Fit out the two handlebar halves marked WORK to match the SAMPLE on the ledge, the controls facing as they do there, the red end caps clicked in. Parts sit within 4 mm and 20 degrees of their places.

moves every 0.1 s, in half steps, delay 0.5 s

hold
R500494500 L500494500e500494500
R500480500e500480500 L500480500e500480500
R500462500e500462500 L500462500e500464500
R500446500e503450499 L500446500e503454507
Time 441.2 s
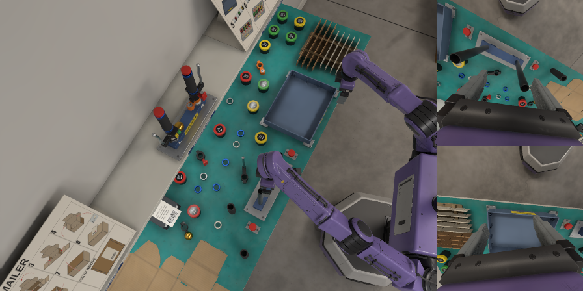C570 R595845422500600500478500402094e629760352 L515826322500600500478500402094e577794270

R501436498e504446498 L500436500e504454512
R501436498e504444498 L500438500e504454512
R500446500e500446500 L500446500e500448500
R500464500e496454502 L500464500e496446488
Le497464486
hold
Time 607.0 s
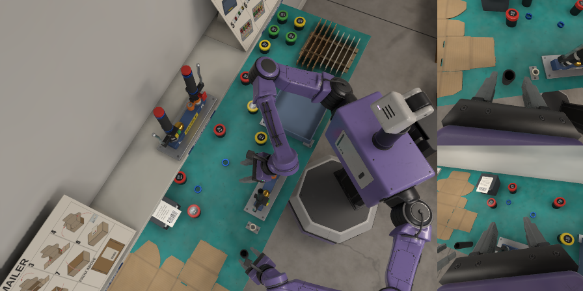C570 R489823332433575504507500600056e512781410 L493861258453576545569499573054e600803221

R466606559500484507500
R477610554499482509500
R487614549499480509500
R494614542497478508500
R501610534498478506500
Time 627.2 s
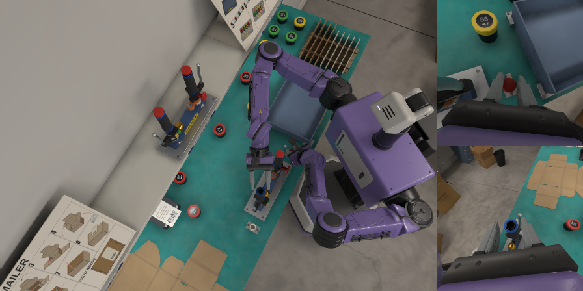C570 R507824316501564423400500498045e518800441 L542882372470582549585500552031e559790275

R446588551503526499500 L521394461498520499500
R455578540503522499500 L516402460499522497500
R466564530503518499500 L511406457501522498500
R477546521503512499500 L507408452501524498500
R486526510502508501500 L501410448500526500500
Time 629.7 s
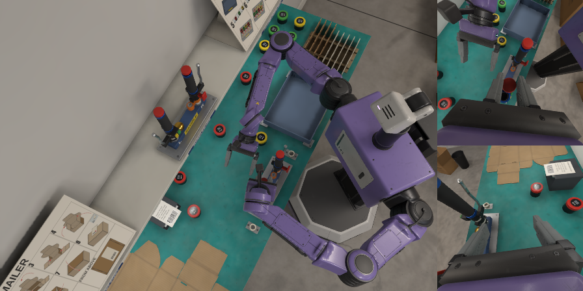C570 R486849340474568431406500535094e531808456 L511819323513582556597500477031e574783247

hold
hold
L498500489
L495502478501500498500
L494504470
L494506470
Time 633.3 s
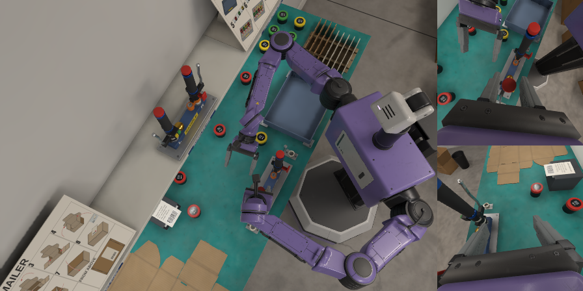C570 R486849340474567431406500535094e531808456 L508825316513582556597500477043e574787245

L556514407506460499500
L562536402507456500500
L560552408507454500500
L555560416507454500500
L546560425506456499500
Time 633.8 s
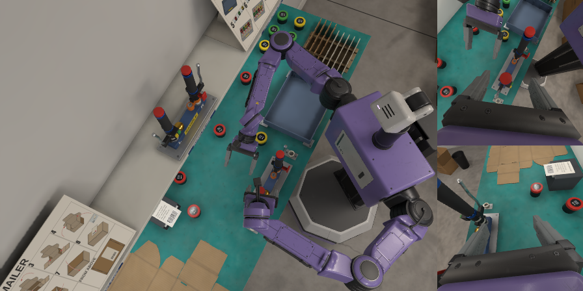C570 R486849340474567431406500535094e531808456 L510818311510581557599500484093e577784242

L540554435506458499500
L530542450503464499500
L520530465503472499500
L510516480502482501500
L504508491500490500500
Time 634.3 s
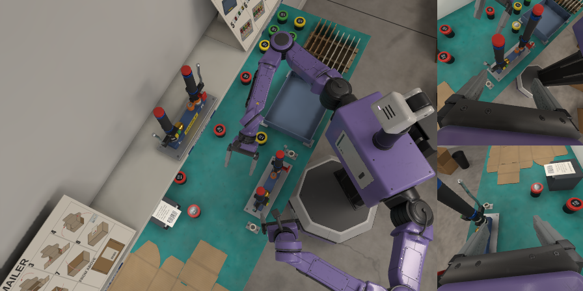C570 R486849340474567431406500535094e531808456 L522827291489578561599500517094e602790223

hold
hold
hold
hold
hold
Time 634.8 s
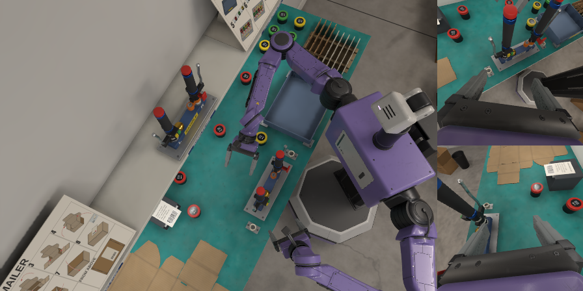C570 R486849340474567431406500535094e531808456 L527834282475576559592500539094e618796217

hold
hold
hold
hold
hold
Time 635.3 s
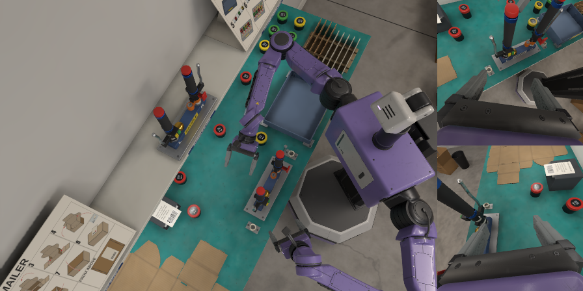C570 R486849340474567431406500535094e531808456 L528834281475577559592500540094e619796217

hold
hold
hold
hold
hold
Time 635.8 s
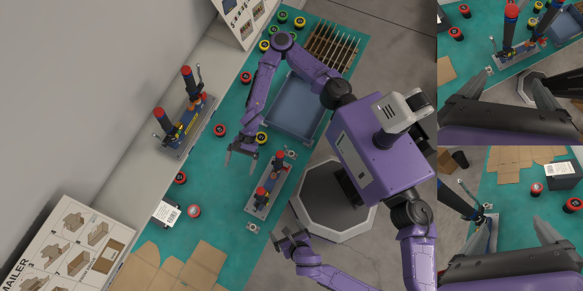C570 R486849340474567431406500535094e531808456 L527834281475577559592500540094e619796217

done
